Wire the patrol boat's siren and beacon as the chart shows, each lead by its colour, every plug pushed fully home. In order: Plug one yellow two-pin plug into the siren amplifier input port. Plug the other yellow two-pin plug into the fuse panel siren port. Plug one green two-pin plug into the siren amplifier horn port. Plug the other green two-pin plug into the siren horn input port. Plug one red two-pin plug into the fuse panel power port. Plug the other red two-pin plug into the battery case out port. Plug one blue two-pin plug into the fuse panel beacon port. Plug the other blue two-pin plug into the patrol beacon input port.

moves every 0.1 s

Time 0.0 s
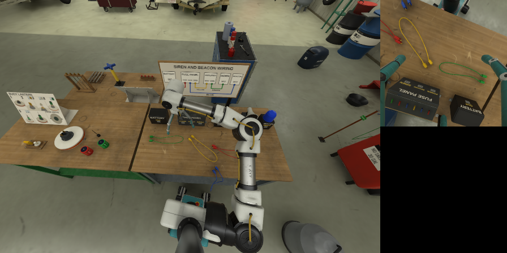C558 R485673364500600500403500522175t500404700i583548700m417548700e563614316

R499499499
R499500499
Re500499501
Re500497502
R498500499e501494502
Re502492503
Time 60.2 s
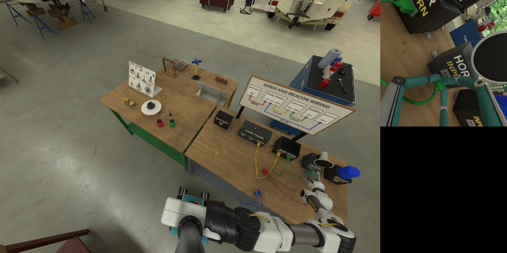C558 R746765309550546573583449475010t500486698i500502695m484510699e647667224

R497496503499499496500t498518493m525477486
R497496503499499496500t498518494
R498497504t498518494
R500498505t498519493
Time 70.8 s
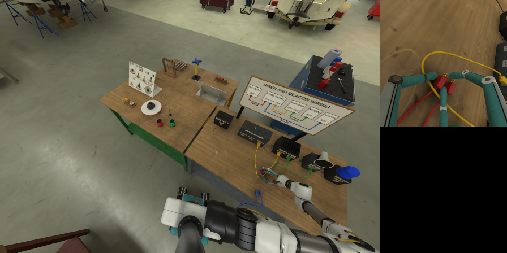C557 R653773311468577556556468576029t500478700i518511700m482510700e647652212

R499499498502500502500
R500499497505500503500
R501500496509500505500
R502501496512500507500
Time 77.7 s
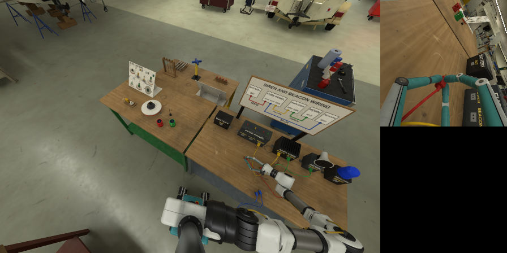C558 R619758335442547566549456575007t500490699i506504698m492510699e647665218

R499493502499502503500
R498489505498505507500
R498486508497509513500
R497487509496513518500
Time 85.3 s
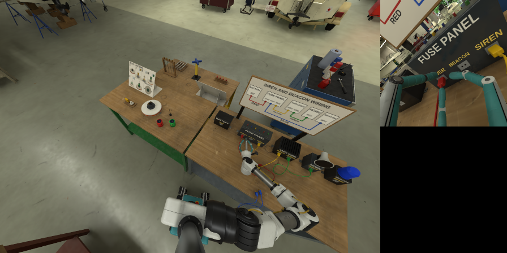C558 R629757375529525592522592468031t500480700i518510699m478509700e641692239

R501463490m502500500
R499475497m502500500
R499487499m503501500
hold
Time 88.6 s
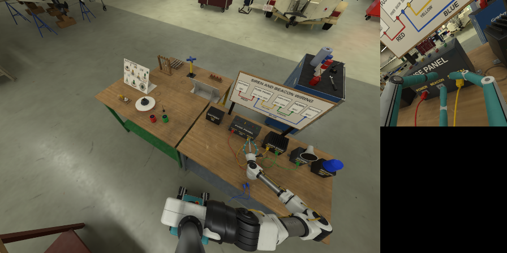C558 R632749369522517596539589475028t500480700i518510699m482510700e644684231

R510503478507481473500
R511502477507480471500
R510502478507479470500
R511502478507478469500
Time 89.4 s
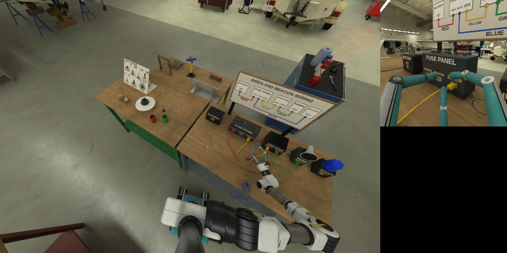C558 R638750356481501598587546516028t500480700i518510699m482510700e645681223

R510502480505476471500
R509502481505476471500
R509502481505476471500
R509502481505476471500
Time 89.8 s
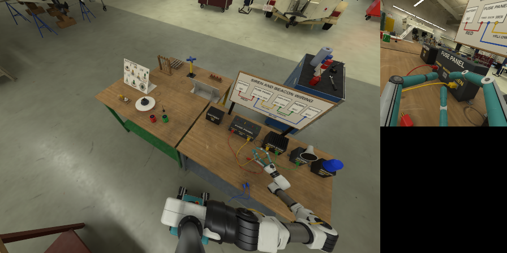C558 R640752350457506590590515542028t500480700i518510699m482510700e644681224

R509503481504476471500
R510503482504475472500
R509504482504475472500
R509505482504474473500
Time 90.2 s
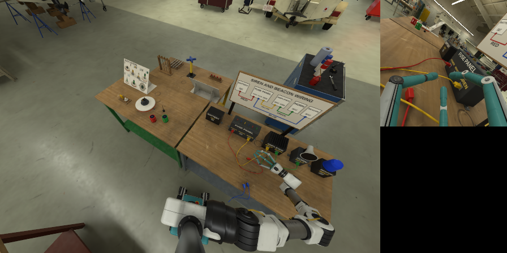C558 R642754344438519577576486564028t500480700i518510699m482510700e644683228

R509506482504474473500
R508508482504474474500
R508509482504474474500
R506511483503476477500
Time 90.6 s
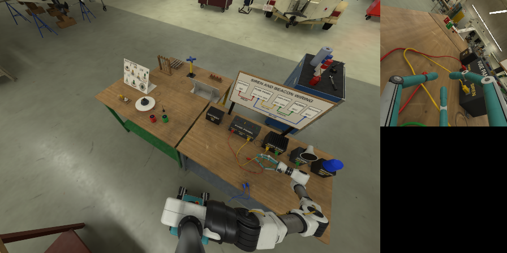C558 R644758337427535558547465581028t500480700i518510699m482510700e643685235

R505512484503478479500
R502515486502484485500
R501516488502489490500
R499512491
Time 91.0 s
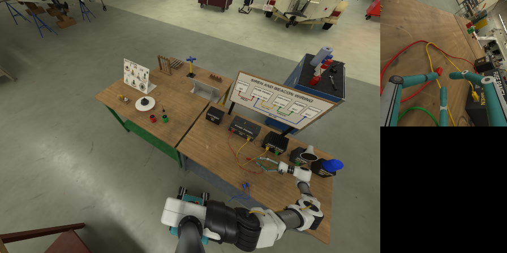C558 R646764332424546546526456586028t500480700i518510699m482510700e642686241

hold
hold
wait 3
R498498499
R495499502
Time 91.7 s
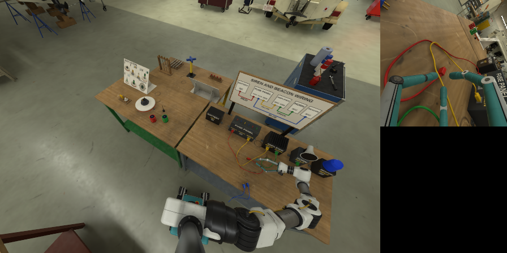C558 R646766331424547546525456586028t500480700i518510699m482510700e642687242

R489501507500499500500
R481503514500498500500
R474505519500497500500
R471507519500497499500
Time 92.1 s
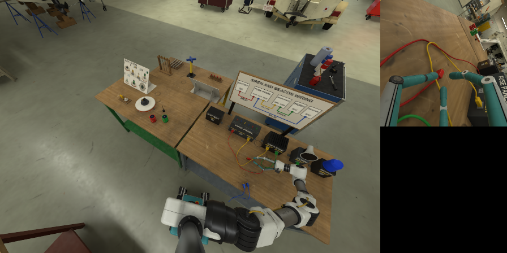C558 R640767335423547544523456587028t500480700i518510699m482510700e641688244

R471508515e497504510
R475510510
R482512505
R490513502t500507500i495497500m505497500
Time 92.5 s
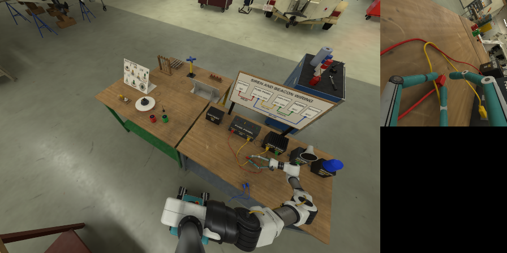C558 R634771339423547543521456587028t500480700i517510699m482510700e641689246

R495511499t500511500i490494500m510494500
R497507498t500506498i494496498m507495498
Rt500508497i490494496m511492496
Rt500508497i492495497m509492496
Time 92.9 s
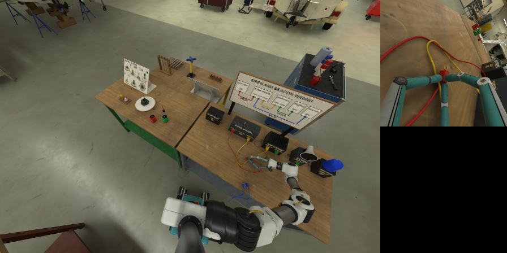C558 R633774339423547543521455587008t500490698i509505698m492508698e640691247

Rt500507499
Rm506493498
hold
hold
R497498499
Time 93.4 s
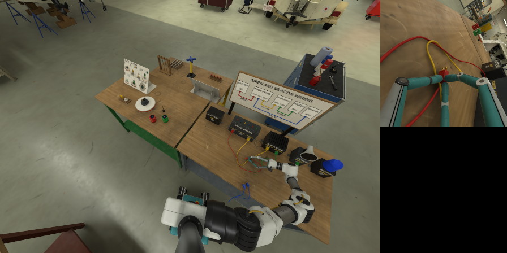C558 R633774339423547543521455587006t500491699i508504698m493508698e640691247

R497495499t500501499i497499499m501495499
R498491500500497500500t500494500i504503500m494499500
R498488501500494500500t500489501i510506501m490502501
R496486502500490500500t500490501m490504501
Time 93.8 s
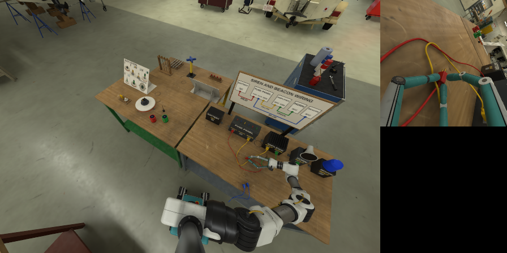C558 R633772339422547540518456588021t500482699i514508699m486508699e640691248

R495487503500488500500
R495489502500490500500
hold
hold
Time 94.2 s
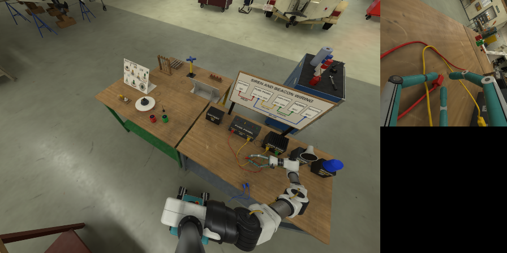C558 R632769339418547532509456589028t500479700i517510699m482510699e638692255

Rm501500500
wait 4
R497498498
R496498498
hold
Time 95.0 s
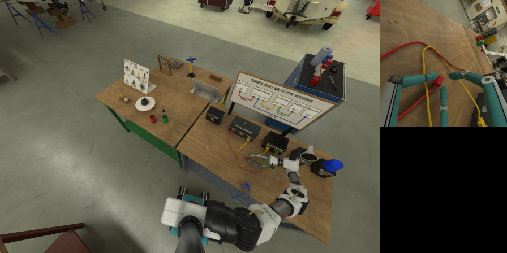C558 R632769339418547532509456589028t500479700i517510699m483510699e637692255

hold
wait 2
R495501502
R493504505
R492508505
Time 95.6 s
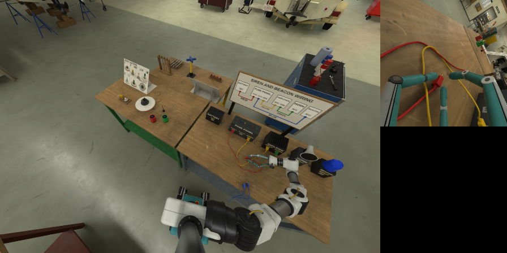C558 R631770340418547532509456589028t500479700i517510699m483510699e637692256

R494510503t500503500i498499500m502499500
R495510500t500508500i494496500m507496500
R497507498t500501500i499500500m501499500
R497504498t500506498i492495498m508495498
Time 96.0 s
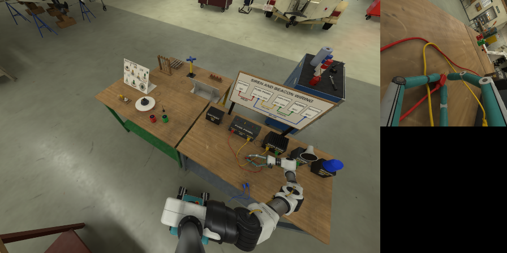C558 R630773341418547532509456589018t500485700i513508699m487508699e635695258

Rt500514495i483490493m517490493
Rt500522492i475485489m526485489
hold
Ri480488491
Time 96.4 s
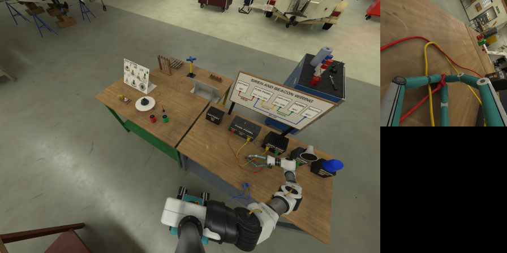C558 R630774341418547532509456589009t500488698i507505697m491507698e634696259

Rt500515495i484490493m519487491
Rt500512496i488492495m515489493
hold
hold
R497488498
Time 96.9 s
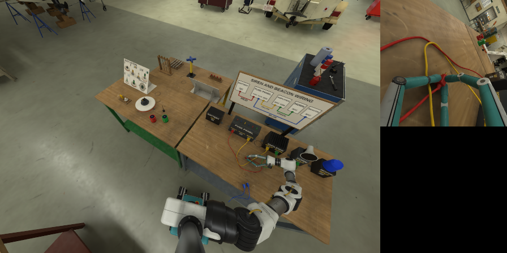C558 R630774341418547532509456589009t500488698i507505697m491507698e634696259

R497478498
R498463498500500500500
R497454497
R497449497
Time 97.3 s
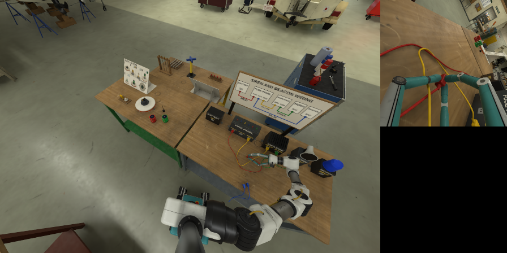C558 R630764341418547532509456589009t500488698i507504697m491508698e639689254

R496450497
R497457497
R497467497
R498479498
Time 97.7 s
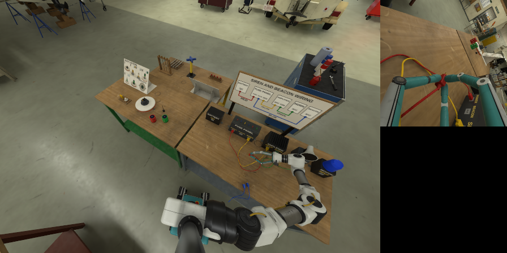C558 R630751340418547532509456589009t500488698i507504697m491508698e644680247

hold
hold
hold
hold
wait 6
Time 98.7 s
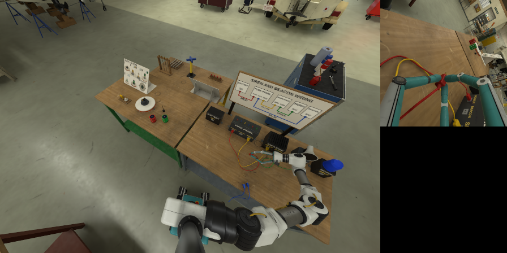C558 R630749340418547532509456589009t500488698i507504697m491508698e644679246

B502506500
B507518500
B512532500
B517544500
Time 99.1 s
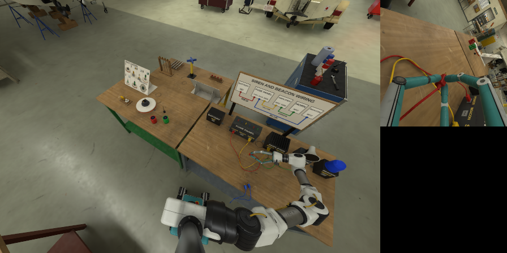C557 R626750342417546532510456589009t500488698i507504697m491508698e639679247

R490495501 B520554501
B522559501
B522559501
B521555500
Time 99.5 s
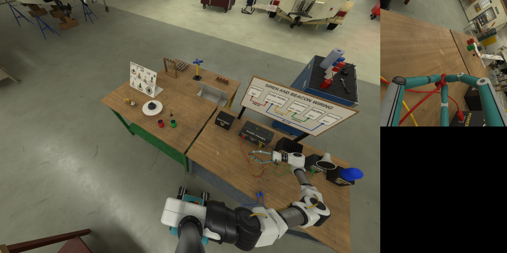C558 R627749341418547532509456589009t500488698i507504697m491508698e643678245

B519549500
B516540501
B511528501
B506514500
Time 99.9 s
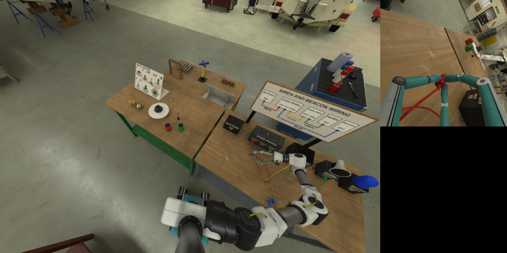C558 R632749339418547532509456589009t500488698i507504697m491508698e648679245

hold
hold
hold
hold
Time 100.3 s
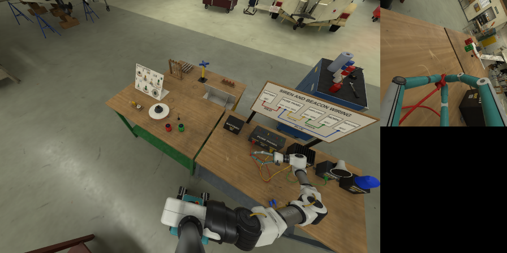C558 R631750340417547532510456589009t500488698i507504697m491508698e645680246

hold
hold
hold
hold
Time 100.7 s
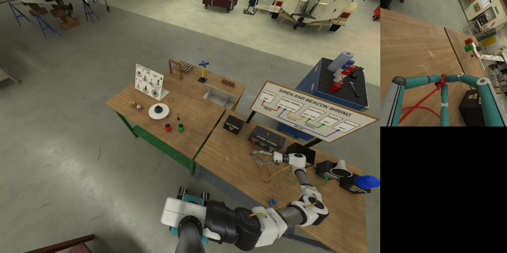C558 R629749340418547532509456589009t500488698i507504697m491508698e644679246

hold
hold
R496497502499503503500
R493497505497507507500
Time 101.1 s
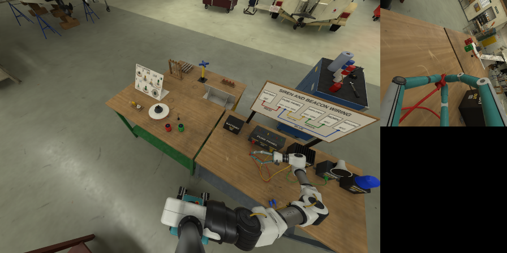C558 R629749340418547532510456589009t500488698i507504697m491508698e644679246

R490497507494512512500
R489498508492516517500
R488499509490520521500
R487501510489523523500
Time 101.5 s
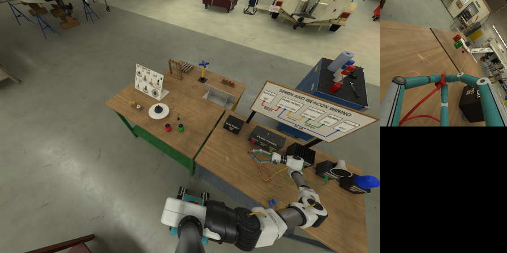C558 R626748344417536542530466589009t500488698i507504697m491508698e644681243

R485502510488524525500
R484502511487525526500
R483502512487525526500t500513496i486492494m516488493
R483502513487525526500
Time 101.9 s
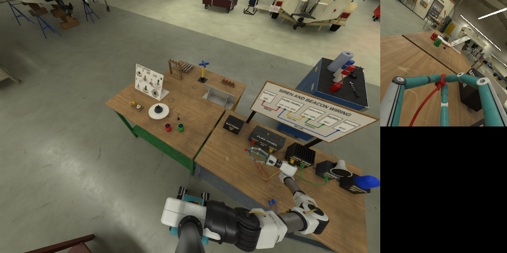C558 R622748349422520559559491580009t500488698i507504697m491508698e644683237

R482502514488525526500t500515495i483491493m518486492
R481503514488525526500
R479503515488525526500t500516494i483490492m520486490
R479503516488525525500t500517493i482489491m521485489
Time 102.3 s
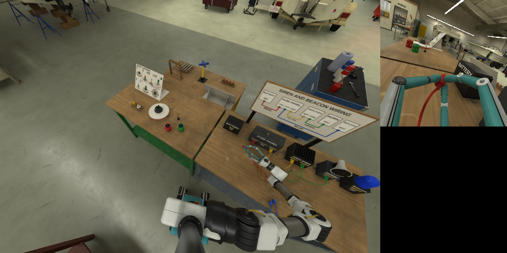C558 R618749355437509577577521561008t500488698i507504697m491507698e644684231

R478503518488525525500t500518493i481489491m522484489
R478504520488525526500
R476505521487525526500t500515495i484491493m518486491
R476505523487525526500t500517494i482489491m521485490e495513498
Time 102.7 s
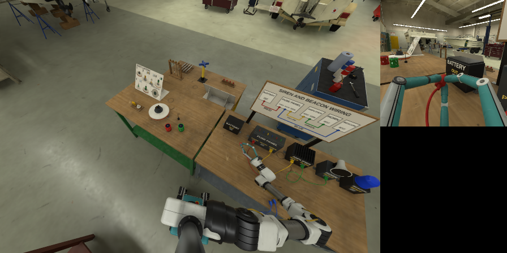C558 R613750363458505591579550534008t500488698i507504697m491508698e643686227

R475505523487524525500t500518494i481488491m522484489e493518500
R475506524488522524500t500518493
R474507526488521524500
R474508530489520524500
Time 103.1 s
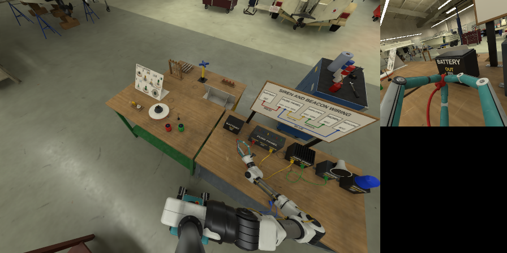C558 R608752372481508598568573507008t500488698i507504697m491508698e641693228

R473510536488521524500
R472514544488521525500
R474519550487520524500
R478524553489517520500
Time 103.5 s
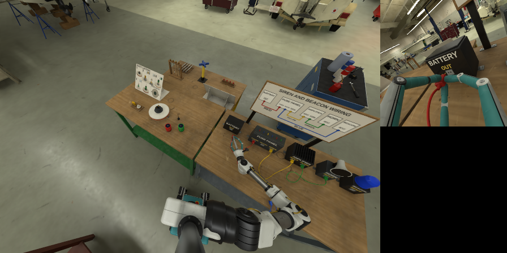C558 R601757385500517599544588485008t500488698i507504697m491508698e636701241

R485523549491512515500
R492521540
R498515527497503504500e488508526
R500509514t500516495i483490492m520486491e494503515
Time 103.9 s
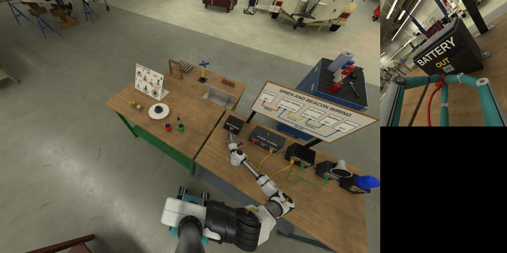C558 R599765398508525597530592474008t500488698i507504697m491508698e630708254

Rt500512496i488493494m515489493
hold
Ri488492495
hold
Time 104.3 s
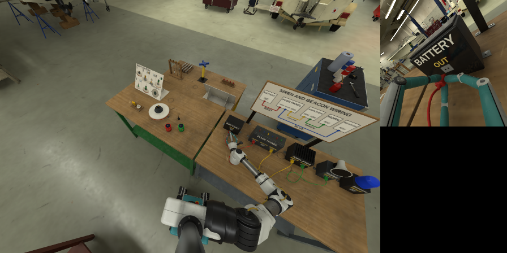C558 R599766400508525596530592474009t500488698i507504697m491508698e629708256

hold
hold
hold
R499499500
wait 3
R500498501500502500500
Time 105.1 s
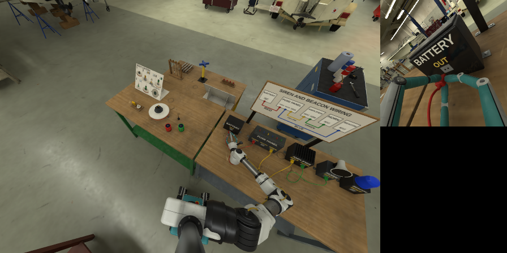C558 R599766400508525596530592474009t500488698i507504697m491508698e629708256

R501498502500503500500
R502499503500504500500
R502499503500504500500
R502499503501504500500
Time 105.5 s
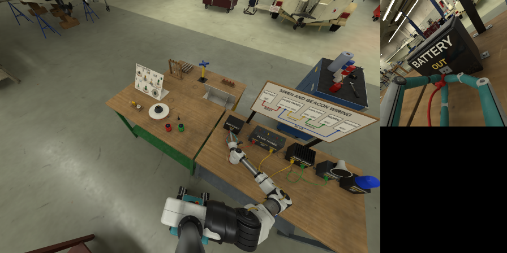C558 R600766401511525596529592472009t500488698i507504697m491508698e628708257

R502499503501504500500
R502499503
R502499504
R501500506
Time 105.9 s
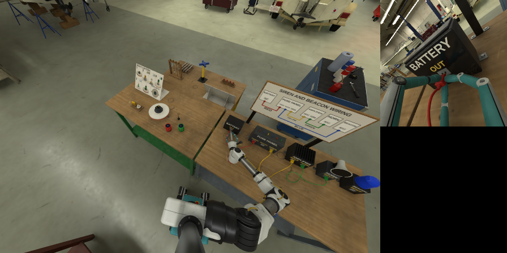C558 R602766402514525596528592472009t500488698i507504697m491508698e627710258

R500501507
R500502506
R501502505
R503502504t500514496i486492494m516488493
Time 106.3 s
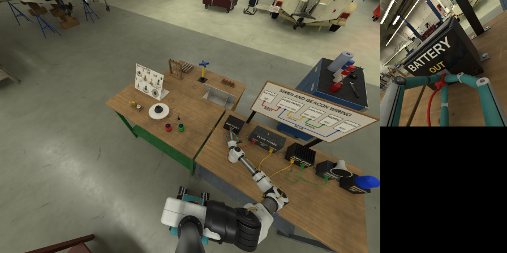C558 R602767405514525596528592472009t500488698i507504697m491508698e626710260

R504502505t500516494i483491492m519486491
R505502506t500518494i481489491m521485490
R505501507t500518493i480488490m522484489
hold
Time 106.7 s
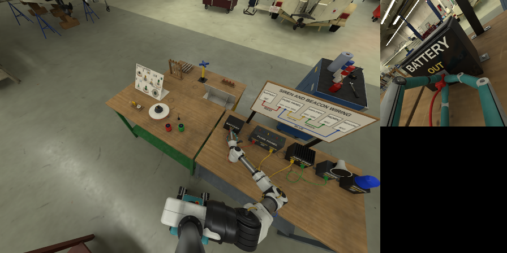C558 R603768406514524596528592473008t500489698i507504697m492509698e626711261

R504500505
hold
hold
R501499505497505502500t500521492i476486488m526481486
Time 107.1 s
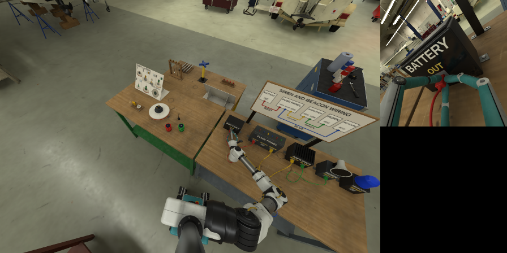C557 R604768406514524596528592473008t500489697i507504697m492509698e626711261

R500498506495509504500t500525490i471483484m531478482
R499498508494511504500t500526490i470483484m532477482
R500498509494510503500t500526490
R501499510
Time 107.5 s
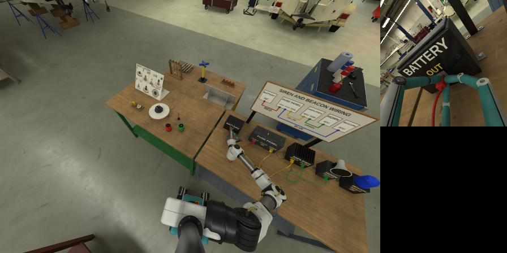C557 R604767407522530593522591466007t500490697i506504697m494510698e625710265

R502499511
R504500513
R504500513
R503500511
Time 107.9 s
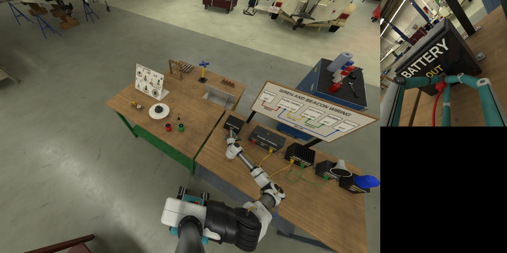C557 R604767409524532592520591463006t500491696i506505696m495511698e624710267

R502500510
hold
hold
R501500507t500521492i474483486m527478484
R500499504t500509498i488492495m512487493
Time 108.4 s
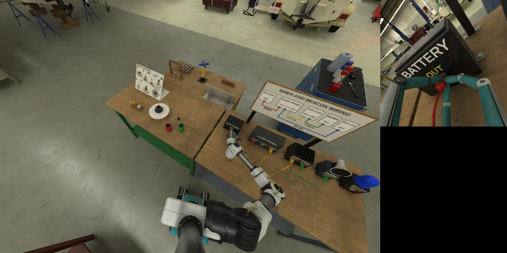C557 R604767409524532592520591463007t500491696i506505696m495511698e624710268

R499499499t500494502i505501502m495497500
R498498494t500489503i512505503m489501501
R495495482t500488503i513506503m488500501
R493490467t500493502m488499502e515492477
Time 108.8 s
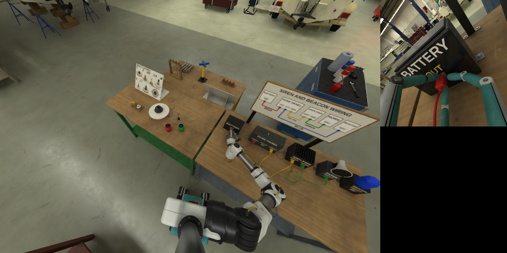C558 R603767406524532592520591463025t500480699i516509699m485511699e624710264

R499482450t500499500i502501500m492499501e525484465
R507475439501500499500
R516475429503500493500m498500500
R520477422506500486500m503500500
